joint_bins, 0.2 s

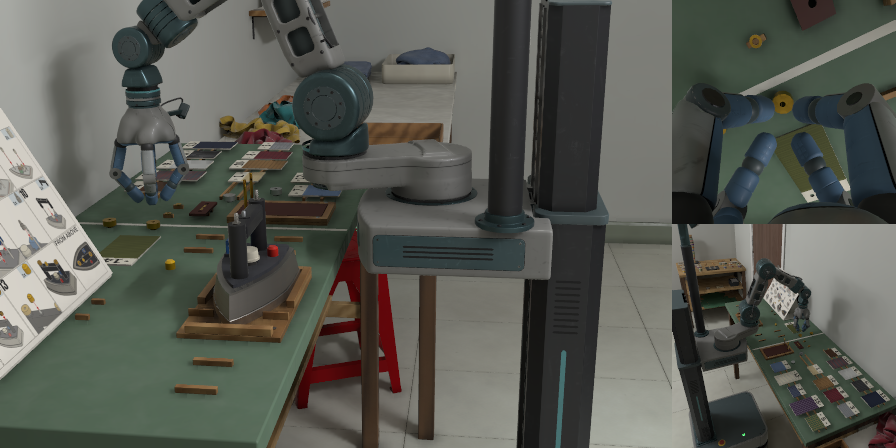R joints -18 25 15 115 0 50 -116, 559 12 68, 0 0 -100, -34 94 0, 28, tips 0 -24 156, 23 0 156, 0 23 156, -23 0 156. Torso joints 581. Base. Camera -13 1470 493, 15 -94 -31, -99 -15 -2

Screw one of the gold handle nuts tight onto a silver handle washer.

128 128 128 128 128 128 128 55 128 128 128 128 128 128 128 128 128 128 128 128 128 128 128 128
